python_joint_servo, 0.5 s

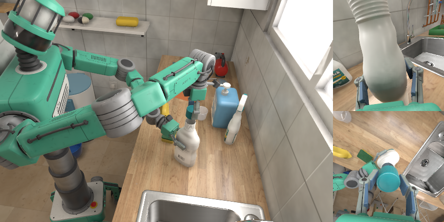R joints 118 15 66 60 -59 -90 -139, 626 -161 315, 0 0 -100, -3 -100 0, 49. L joints 73 8 83 80 -23 25 102, 629 -164 137, 64 -76 -14, -76 -65 0, 71. Torso joints 419. Base. Camera 381 -772 875, 17 74 -66, 98 -18 5
right.servo_j([2.054, 0.257, 1.156, 1.048, -1.035, -1.580, -2.421])
right.gripper.move(0.049)
left.servo_j([1.275, 0.137, 1.442, 1.389, -0.394, 0.431, 1.775])
left.gripper.move(0.071)
torso.move(0.419)
base.move(0.000, 0.000, 0.000)

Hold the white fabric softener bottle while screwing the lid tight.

right.gripper.move(0.039)
left.servo_j([1.271, 0.136, 1.445, 1.389, -0.402, 0.433, 1.774])
left.gripper.move(0.055)
